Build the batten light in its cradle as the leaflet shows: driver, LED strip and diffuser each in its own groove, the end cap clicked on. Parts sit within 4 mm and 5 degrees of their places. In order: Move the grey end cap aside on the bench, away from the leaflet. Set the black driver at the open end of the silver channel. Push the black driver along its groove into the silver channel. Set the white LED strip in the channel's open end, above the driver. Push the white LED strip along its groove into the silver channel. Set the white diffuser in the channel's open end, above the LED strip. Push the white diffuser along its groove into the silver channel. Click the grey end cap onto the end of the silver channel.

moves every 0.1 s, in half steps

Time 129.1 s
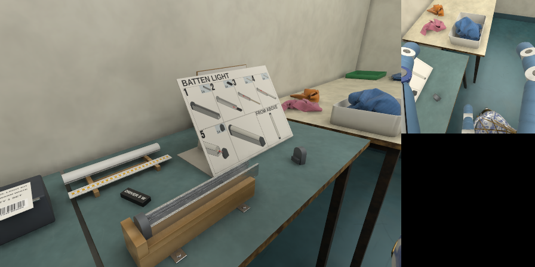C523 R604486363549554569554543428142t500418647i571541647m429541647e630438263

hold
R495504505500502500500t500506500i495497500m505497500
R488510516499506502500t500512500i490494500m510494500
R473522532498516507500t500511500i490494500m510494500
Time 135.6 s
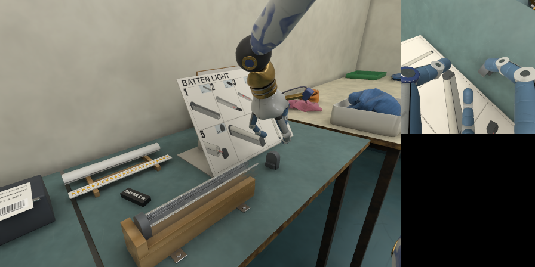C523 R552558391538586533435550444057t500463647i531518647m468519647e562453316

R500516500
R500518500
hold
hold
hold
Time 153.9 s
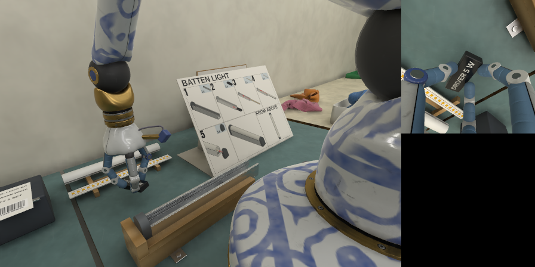C523 R457572356500600500448500414031t500474647i518514645m483513644e497443330

R509494502502514501500
R519488501502530501500
R532482502501548504500
R540476504502564506500
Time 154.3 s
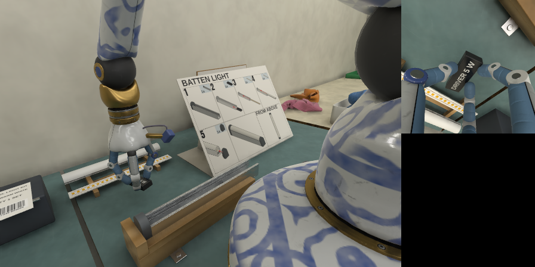C523 R461570357499600501432500427030t500474646i518514645m483513644e499440328

R549474506502578506500
R553472507500586506500e525468471
R555472506500588506500
R555474506500586506500
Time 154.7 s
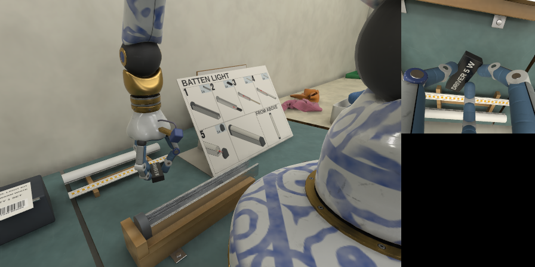C523 R472564358495600504403496478030t500474646i518514645m483513644e505433323

R554476509498586507500
R554478511496588507500
R554478511496588507500
R553480511495586505500
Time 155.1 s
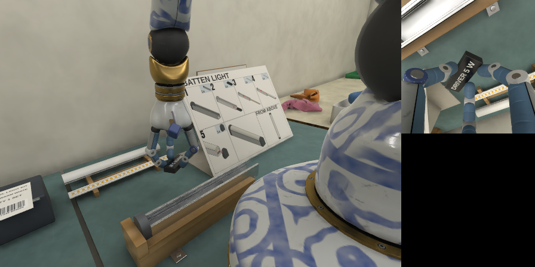C523 R483559360492599506409490541030t500474646i518514645m483513644e511428319

R555482514493586506500
R556484516493586506500
R556484518493586506500
R557484520491584504500
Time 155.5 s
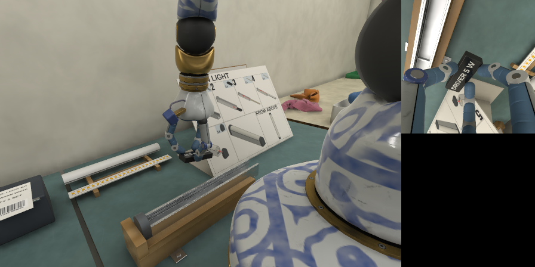C523 R495556363491599507451490587030t500474646i518514645m483513644e516425318

R559484522491586504500
R562486523491586504500e508496498
R562488525489586505500e502500501
R563490529488586503500
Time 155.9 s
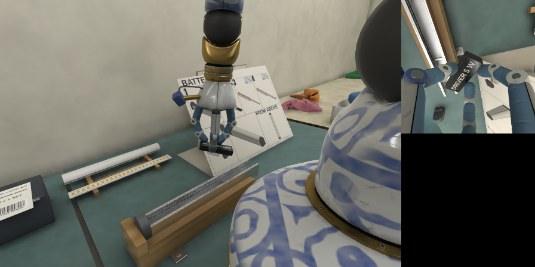C523 R507553368490599505512496599030t500474646i518514645m483513644e519424318

R566490530488586503500
R565494528488586503500
R563498529488586501500
R561504527486586502500
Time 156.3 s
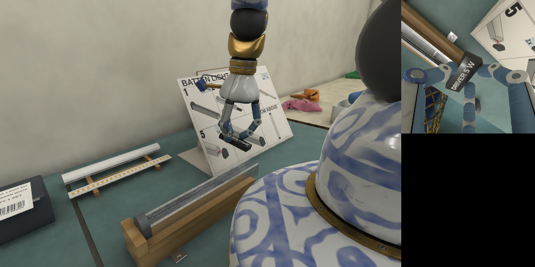C523 R521551374490599502569505572030t500474646i518514645m483513644e518426322

R557508527486584502500
R554512523485586500500
R551518522485586500500
R546524519485586500500e470542551
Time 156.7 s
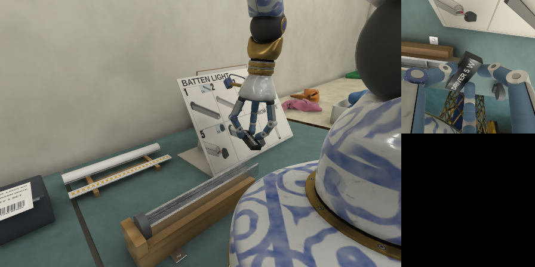C523 R533554379489599498598511517030t500474646i518514645m483513644e513432331

R543528516485586500500e471546553
R538532513487586497500
R536536509485586498500
R530538505485580498500
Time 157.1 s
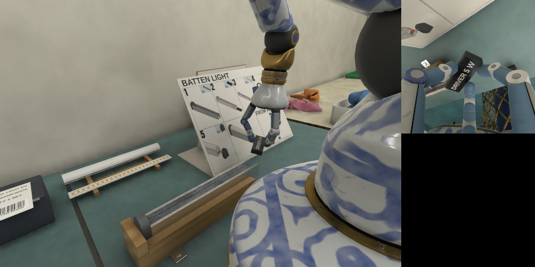C523 R541560382488599495589509455030t500474646i518514645m483513644e508442343

R523540500487570497500
R511536493491552498500
R501526489496532499500
R497514490498514499500
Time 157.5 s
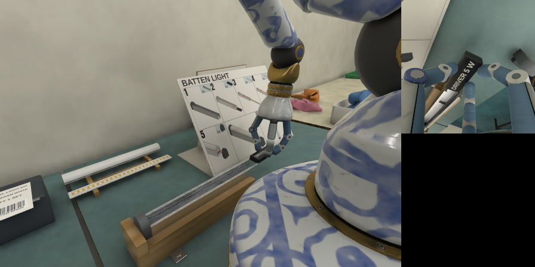C523 R544568381487599493565503424030t500474646i518514645m483513644e506449349

R496508493500506500500
R497504497500502500500
hold
hold
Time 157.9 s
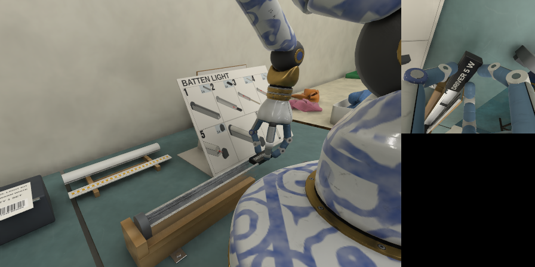C523 R543569380487599493562503422030t500474646i518514645m483513644e506449349

hold
hold
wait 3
R501502498495502495500
R501504496490502492500
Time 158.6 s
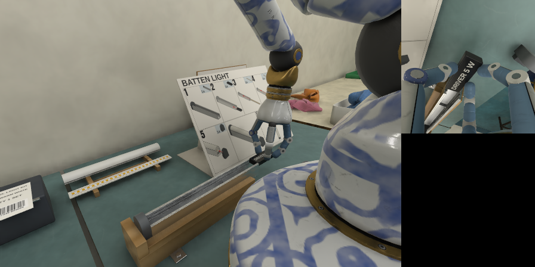C523 R544569379489599491562500422030t500474646i518514645m483513644e505450349

R501504496487502491500
R503504497489502490500
R503504497492502494500
hold
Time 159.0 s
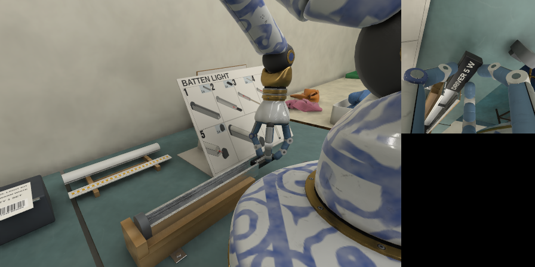C523 R544570378494599484561491421030t500474646i518514645m483513644e501454350

hold
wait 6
R498502501499500498500
R495504497
R495506495501498498500
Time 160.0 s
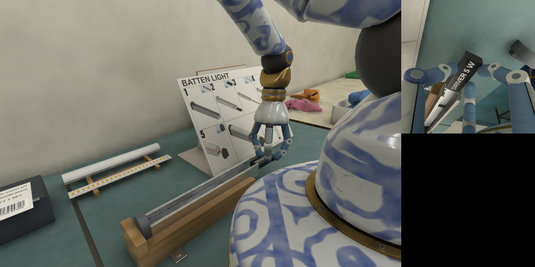C523 R544571378494599484561491421030t500474646i518514645m483513644e500454350

R494506493
R494506493
R494506491
R494504491
